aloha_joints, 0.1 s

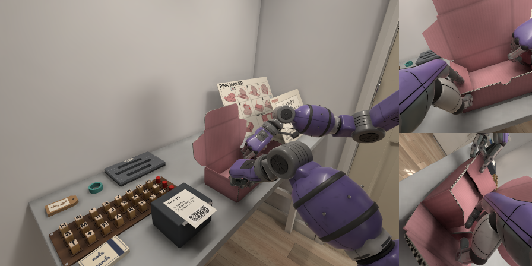R joints 50 24 -38 92 55 -61 -65, 522 -47 24, 41 0 -91, 2 100 1, 13, tips 17 25 106, 18 61 108, 7 45 66, -10 42 59. L joints 13 13 -5 128 15 -72 23, 423 140 56, 11 -30 -95, -99 -8 -9, 8, tips 21 -50 120, 17 -102 125, 6 -44 74, -10 -40 66. Torso joints 461. Base. Camera 177 614 449, 62 -68 -39, -73 -68 1
[0.223, 0.219, -0.086, 2.243, 0.255, -1.248, 0.403, 0.08, 0.021, -0.050, 0.120, 0.017, -0.102, 0.125, 0.006, -0.044, 0.074, -0.010, -0.040, 0.066, 0.872, 0.426, -0.655, 1.612, 0.965, -1.060, -1.134, 0.13, 0.017, 0.025, 0.106, 0.018, 0.061, 0.108, 0.007, 0.045, 0.066, -0.010, 0.042, 0.059, 0.461, 0.000, 0.000, 0.000]

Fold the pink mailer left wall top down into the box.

[0.225, 0.216, -0.085, 2.238, 0.252, -1.255, 0.407, 0.04, 0.022, -0.053, 0.118, 0.015, -0.102, 0.124, 0.006, -0.044, 0.074, -0.010, -0.040, 0.066, 0.896, 0.450, -0.641, 1.697, 0.968, -1.127, -1.067, 0.32, 0.015, 0.011, 0.106, 0.016, 0.074, 0.108, 0.006, 0.044, 0.073, -0.010, 0.041, 0.064, 0.461, 0.000, 0.000, 0.000]
